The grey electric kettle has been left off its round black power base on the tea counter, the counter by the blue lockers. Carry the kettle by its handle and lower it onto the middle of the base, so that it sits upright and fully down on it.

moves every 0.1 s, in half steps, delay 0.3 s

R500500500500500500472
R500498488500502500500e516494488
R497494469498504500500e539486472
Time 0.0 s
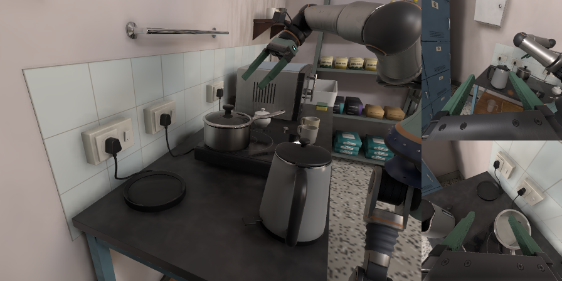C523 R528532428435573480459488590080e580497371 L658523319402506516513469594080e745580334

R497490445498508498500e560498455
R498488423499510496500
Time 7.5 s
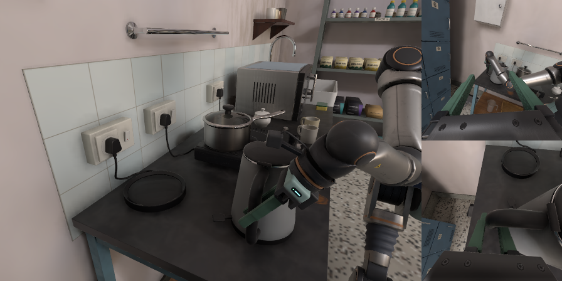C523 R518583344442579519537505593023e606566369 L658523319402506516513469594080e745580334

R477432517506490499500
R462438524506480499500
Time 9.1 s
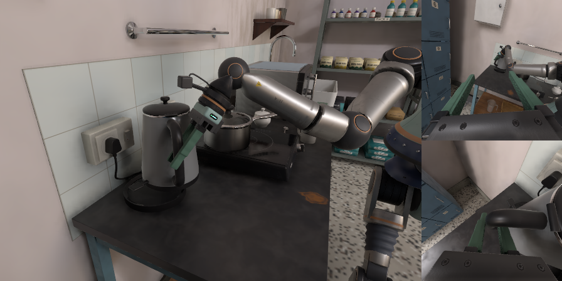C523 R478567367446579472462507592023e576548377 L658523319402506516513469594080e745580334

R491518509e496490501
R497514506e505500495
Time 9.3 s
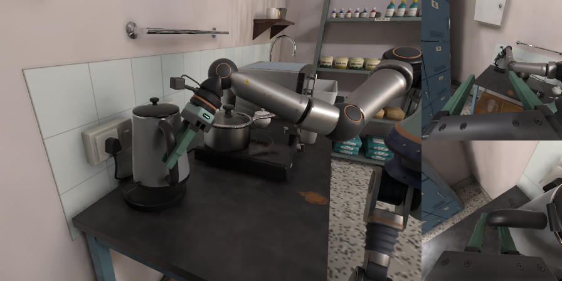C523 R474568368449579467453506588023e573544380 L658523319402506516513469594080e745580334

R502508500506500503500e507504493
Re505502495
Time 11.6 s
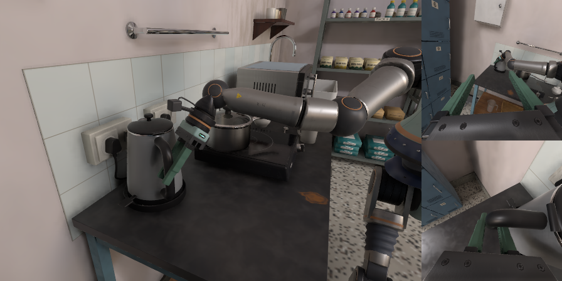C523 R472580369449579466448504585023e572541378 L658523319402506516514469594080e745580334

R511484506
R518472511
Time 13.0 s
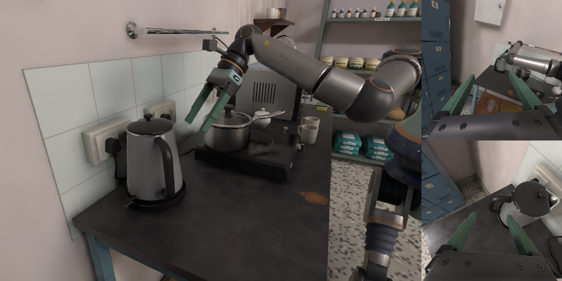C523 R491549382449579465448505585070e577529369 L658523319402506516514469594080e745580334

hold
hold
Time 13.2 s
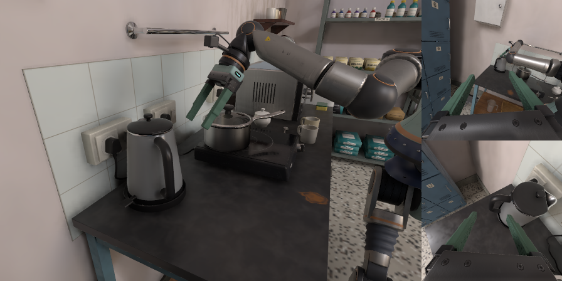C523 R491548383449579465448505585070e577527369 L658523319402506516514469594080e745580334

hold
hold
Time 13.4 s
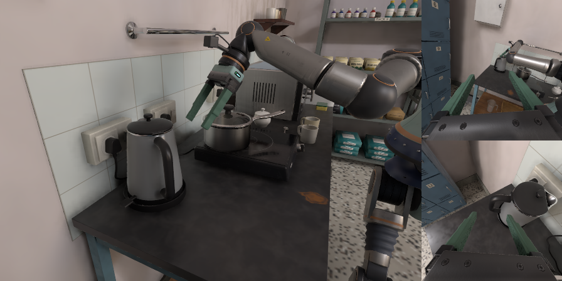C523 R491548382449579465448505585070e577527369 L658523319402506516513469594080e745580334

hold
hold
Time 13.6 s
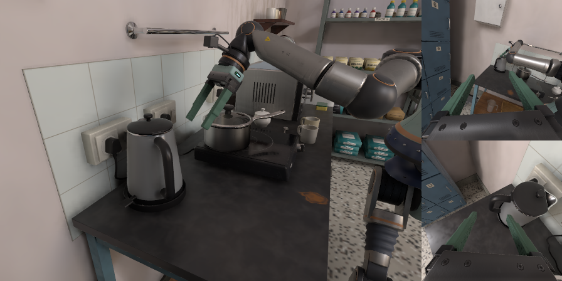C523 R491548382449579465448505585070e577527369 L658523319402506516513469594080e745580334

hold
hold
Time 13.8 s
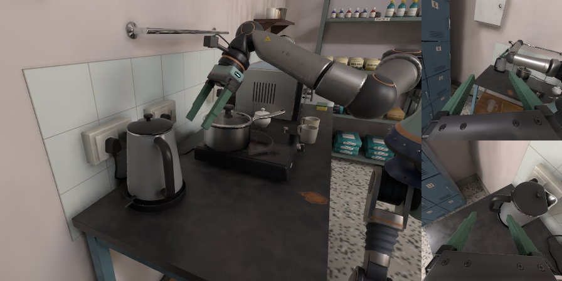C523 R491548382449579465448505585070e577527369 L658523319402506516514469594080e745580334

hold
hold
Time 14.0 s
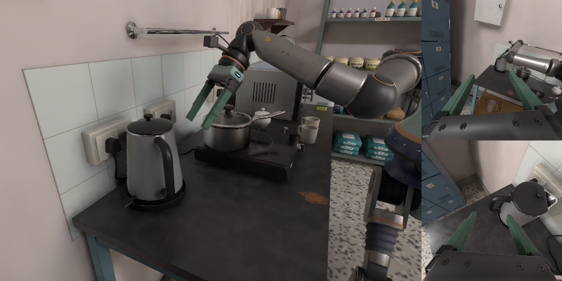C523 R491548382449579465448505585070e577527369 L658523319402506516514469594080e745580334

done
